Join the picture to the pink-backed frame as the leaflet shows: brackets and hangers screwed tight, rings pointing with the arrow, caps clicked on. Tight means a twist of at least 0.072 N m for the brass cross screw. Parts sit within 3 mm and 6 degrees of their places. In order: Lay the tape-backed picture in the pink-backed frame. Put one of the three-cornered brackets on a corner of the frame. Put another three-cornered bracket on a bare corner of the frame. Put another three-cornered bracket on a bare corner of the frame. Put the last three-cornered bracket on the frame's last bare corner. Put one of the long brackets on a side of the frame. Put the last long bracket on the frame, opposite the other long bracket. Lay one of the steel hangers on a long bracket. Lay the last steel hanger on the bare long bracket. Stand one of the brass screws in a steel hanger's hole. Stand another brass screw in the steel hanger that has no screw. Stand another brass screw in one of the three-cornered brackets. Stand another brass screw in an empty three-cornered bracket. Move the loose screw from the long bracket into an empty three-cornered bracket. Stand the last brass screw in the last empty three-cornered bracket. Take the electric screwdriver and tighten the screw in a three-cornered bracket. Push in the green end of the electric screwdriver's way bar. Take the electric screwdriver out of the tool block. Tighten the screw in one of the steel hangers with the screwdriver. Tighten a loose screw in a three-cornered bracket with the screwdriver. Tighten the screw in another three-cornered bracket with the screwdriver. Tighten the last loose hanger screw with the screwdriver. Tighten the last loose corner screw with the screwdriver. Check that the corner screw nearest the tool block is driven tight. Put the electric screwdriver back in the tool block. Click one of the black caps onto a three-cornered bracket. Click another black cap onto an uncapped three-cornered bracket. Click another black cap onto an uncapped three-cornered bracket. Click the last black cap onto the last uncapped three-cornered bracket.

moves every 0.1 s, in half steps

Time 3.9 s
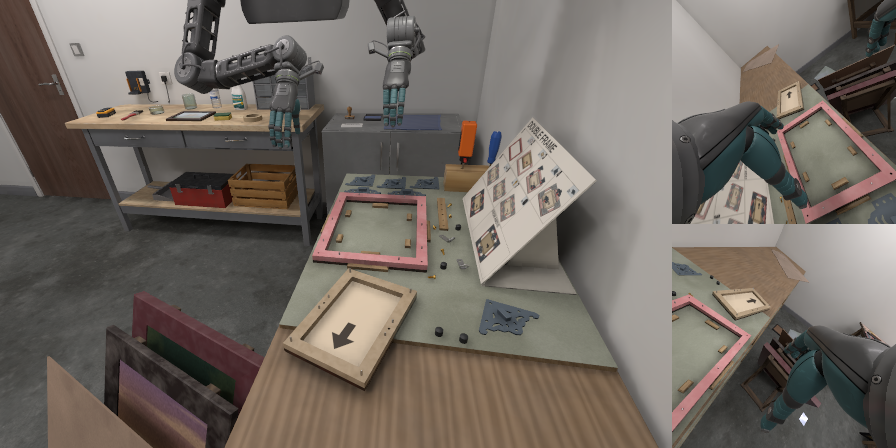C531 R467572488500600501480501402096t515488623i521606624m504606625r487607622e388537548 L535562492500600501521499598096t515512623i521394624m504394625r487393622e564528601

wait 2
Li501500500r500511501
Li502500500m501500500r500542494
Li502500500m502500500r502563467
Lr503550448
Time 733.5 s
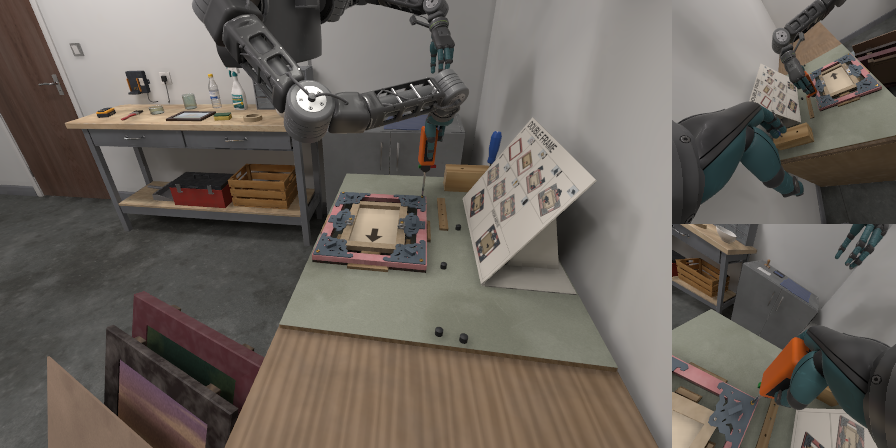C531 R564591498492600504521497598035t509521624i525569625m507573625r490544556e484545437 L587549582500600499488501599080t514500625i523406626m506406625r490460566e522482665

hold
Rt515535489
R500500500
Rt517535488m498480493
hold
Rt519535488
hold
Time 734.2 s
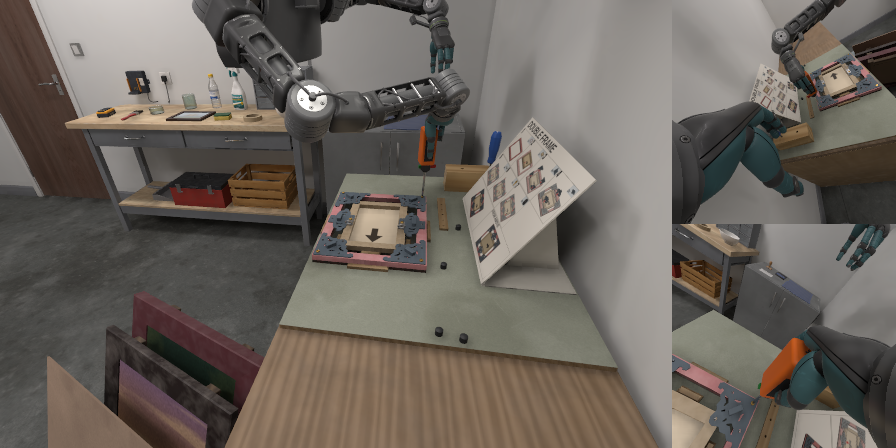C531 R563591498492600505519497598035t509521624i525569625m507573625r490544556e484544437 L587549582500600499488501599080t514500625i523406626m506406625r490460566e522482665

hold
R500500500498504499500t520536488i496483495
R500500500498494499500
R502500501498482499500
R502500501500476500500t520536487
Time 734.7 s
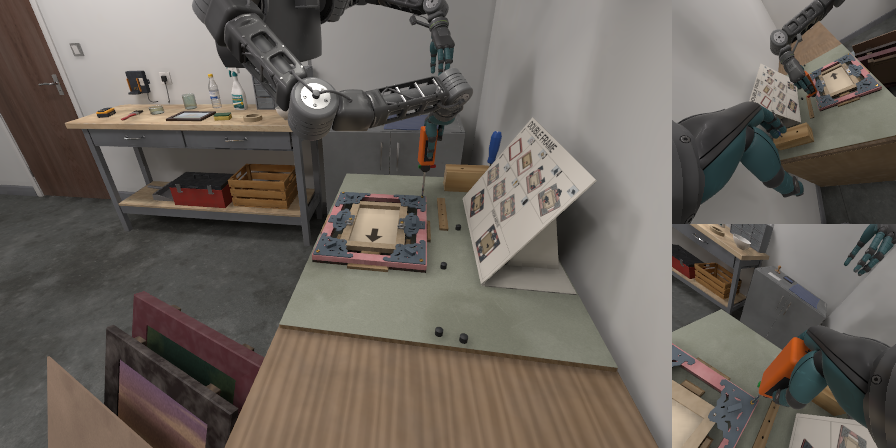C531 R564591498492600503509497600036t513520624i524570625m507573625r490544556e486543438 L587549582500600499488501599080t514500625i523406626m506406625r490460566e522482665

R499498502500474500500
R499498502499474502500
R499500502499476502500
R501500503499484502500t512536487m499484494
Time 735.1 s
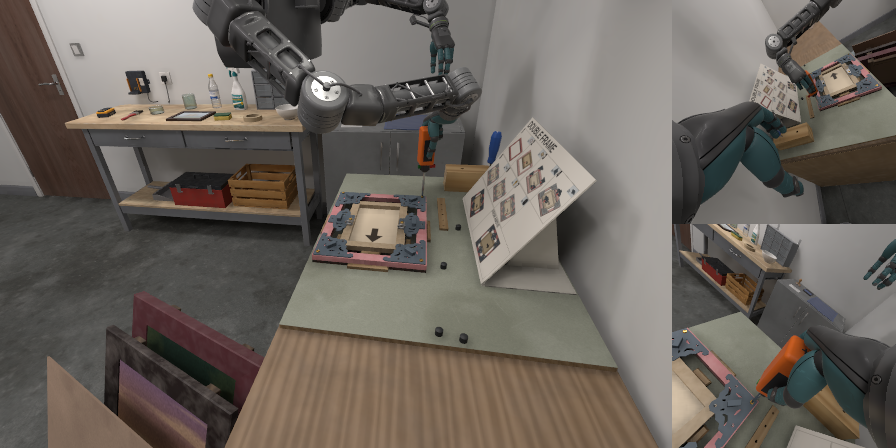C531 R564591499491600502490497599035t520520624i523571625m506570625r490544556e491541442 L587549582500600499488501599080t514500625i523406626m506406625r490460566e522482665

hold
Rt508536488
hold
Rt507536487m500486495
hold
R498500499500502500500t506536488
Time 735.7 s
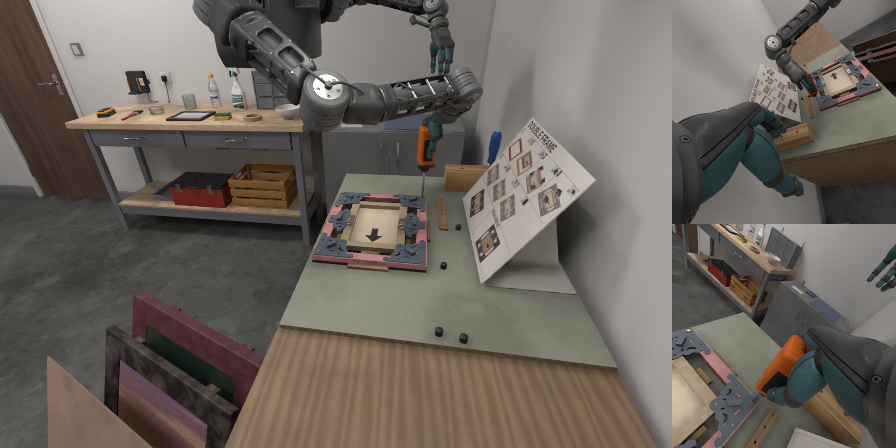C531 R564591499491600501488498599035t520520624i523571625m506570625r490544556e492540442 L587549582500600499488501599080t514500625i523406626m506406625r490460566e522482665

R498500499500492500500
R498500499500482500500
R500500500500476500500t504536488
R501500503499474502500
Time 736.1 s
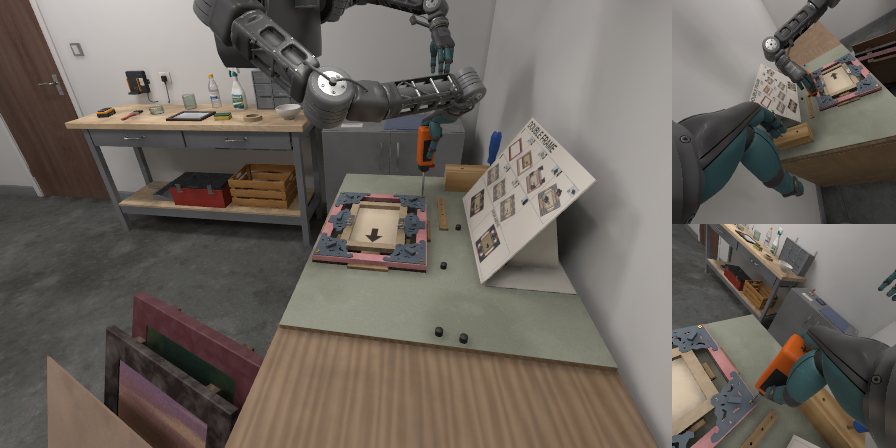C531 R564591499491600501475497597035t523520624i522572625m505569625r490544556e494539444 L587549582500600499488501599080t514500625i523406626m506406625r490460566e522482665

R499498502499472502500t500535488
R498500503497474501500
R497500501498482499500t498535488
hold
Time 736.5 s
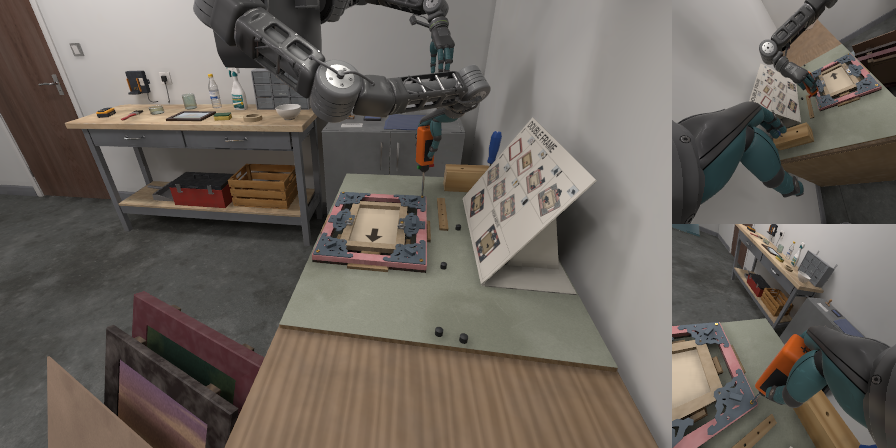C531 R563591499491600499460498592035t522520624i522572625m505569625r490544556e498537448 L587549582500600499488501599080t514500625i523406626m506406625r490460566e522482665

hold
Rt497535488i500481494
hold
R500498500
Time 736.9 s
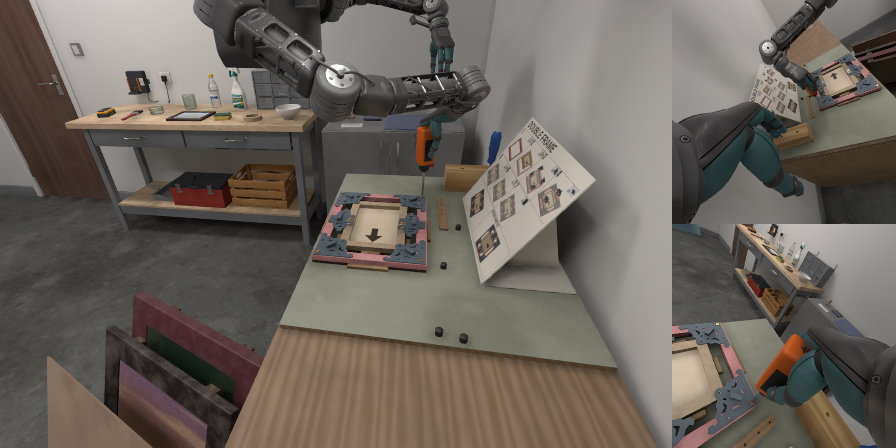C531 R563591499491600499460498592035t521520624i523572625m506570625r490544556e498537448 L587549582500600499488501599080t514500625i523406626m506406625r490460566e522482665

R500496500t496535488
R500494500
R501492498
Rt495535488i498481495 L500500500
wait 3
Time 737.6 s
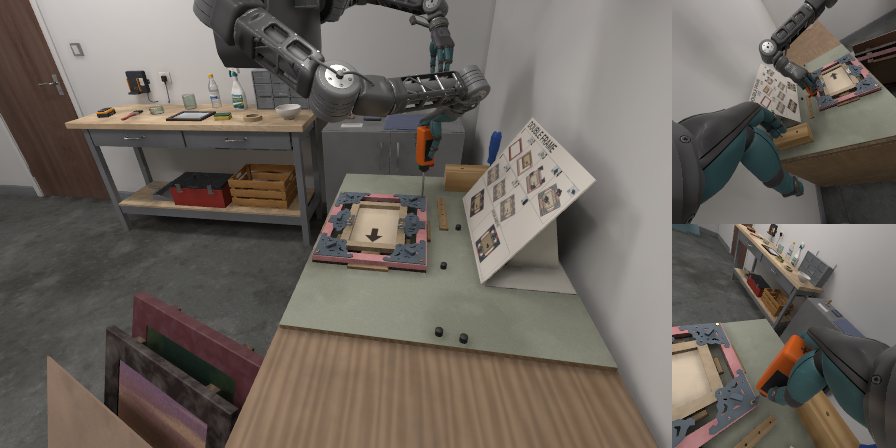C531 R563590499491600499461498592035t519520624i523572625m505570625r490544556e498537448 L587549582500600499488501599080t514500625i523406626m506406625r490460566e522482665

R502494501
Rt495534489
hold
Rt494535488i499481495
hold
R503492499500502500500
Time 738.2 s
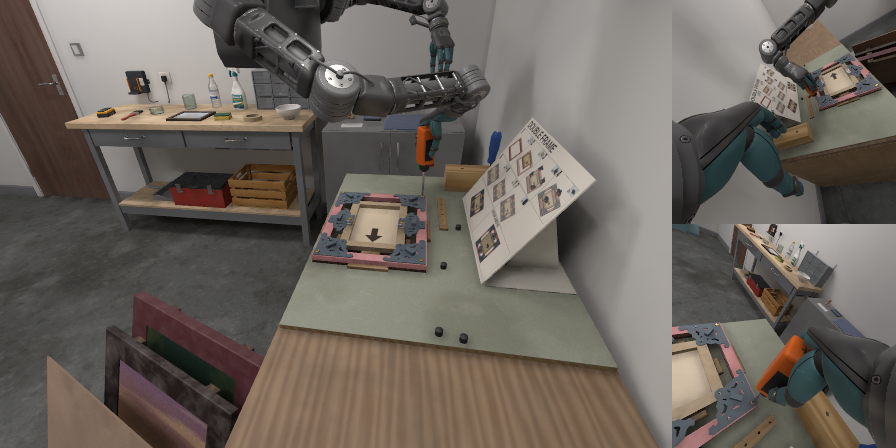C531 R563590499491600499461498592035t518520625i523572625m505570625r490544556e498537448 L587549582500600499488501599080t514500625i523406626m506406625r490460566e522482665

R503490499500504500500
R503490499500504500500
hold
Rt495535488i499482495
hold
